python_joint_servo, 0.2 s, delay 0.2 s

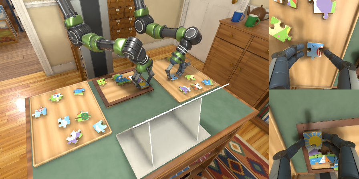R joints -26 19 81 35 -83 118, 522 72 44, -1 -1 -100, -1 -100 1, 49, tips 0 -33 145, 12 33 147, -12 33 147. L joints 16 16 85 40 -110 84, 534 283 37, 0 1 -100, -3 -100 -1, 53, tips 0 35 145, 12 -35 147, -12 -35 147. Torso joints 638. Base. Camera 1061 -284 585, -64 36 -68, 48 88 2
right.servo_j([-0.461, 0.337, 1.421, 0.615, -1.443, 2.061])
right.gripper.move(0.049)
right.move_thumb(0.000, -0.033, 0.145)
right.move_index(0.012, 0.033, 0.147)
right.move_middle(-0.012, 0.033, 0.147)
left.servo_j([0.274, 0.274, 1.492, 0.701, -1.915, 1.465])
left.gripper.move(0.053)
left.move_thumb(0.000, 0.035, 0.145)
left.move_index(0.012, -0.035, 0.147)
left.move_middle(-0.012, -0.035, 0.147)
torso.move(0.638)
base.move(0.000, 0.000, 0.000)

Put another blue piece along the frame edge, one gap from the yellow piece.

right.servo_j([-0.464, 0.333, 1.419, 0.606, -1.433, 2.055])
right.gripper.move(0.034)
right.move_thumb(0.000, -0.028, 0.144)
right.move_index(0.012, 0.028, 0.146)
right.move_middle(-0.012, 0.028, 0.146)
left.servo_j([0.269, 0.273, 1.466, 0.690, -1.895, 1.453])
left.move_thumb(0.000, 0.036, 0.145)
left.move_index(0.012, -0.035, 0.146)
left.move_middle(-0.012, -0.034, 0.146)
